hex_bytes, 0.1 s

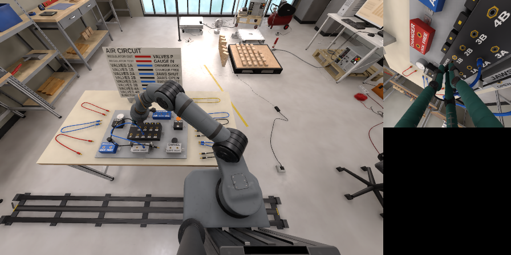R -382 724 504, -47 87 15, 83 50 -25, 15. Base. Head 0 57. Camera 816, 0 84 54, 100 0 0

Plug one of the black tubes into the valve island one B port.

7FB81883D8047E5804FFF800800800800800
